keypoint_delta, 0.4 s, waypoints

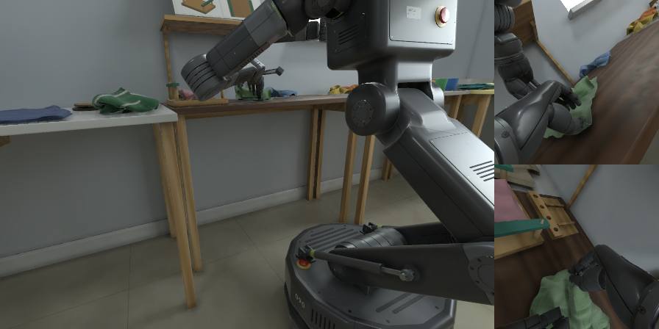R -42 -9 1186, 0 100 1, -81 -1 58, 0, tips 17 41 125, 23 53 127, 4 47 125, -13 47 122, -27 49 110. L 58 44 1129, 6 84 54, -8 55 -83, 23, tips 15 -29 124, 21 -67 125, 4 -67 125, -13 -67 122, -27 -69 109. Base. Camera 848, -1 32 95, 100 3 0

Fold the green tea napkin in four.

R502503511485501510485498509t501523490i497482492m501495497r500500500l500500500 L492501485501502495501497503t499505501i500500500m500500500l500500500 B500500500
